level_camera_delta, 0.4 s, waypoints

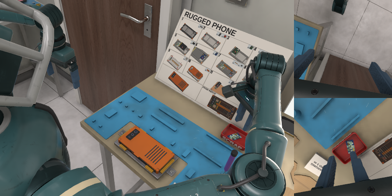R 307 548 494, 1 100 1, -34 -1 94, 29. L -263 513 644, -1 100 1, -84 -1 54, 110. Base. Camera 1495, 2 68 73, 100 -3 0

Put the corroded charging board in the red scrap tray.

R480436478499500500554 B500500500
